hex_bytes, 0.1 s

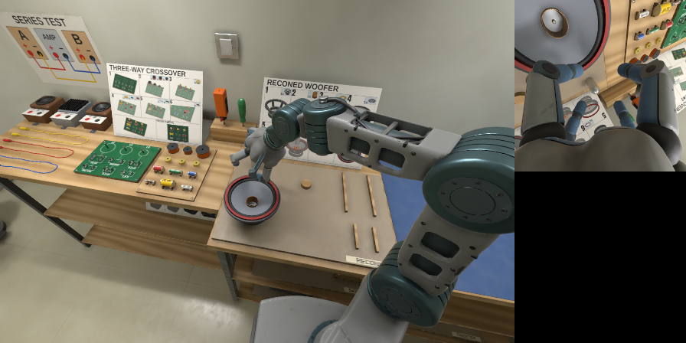R -14 486 483, -34 84 41, -27 -51 82, 83, tips 0 -51 157, 52 0 158, 0 52 158, -52 0 158. Base. Camera 654, 0 75 67, 100 0 0

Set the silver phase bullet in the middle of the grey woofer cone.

7B185284980B8095CA83A8008377E77B68007F48007BD7F483D8007F3800800800
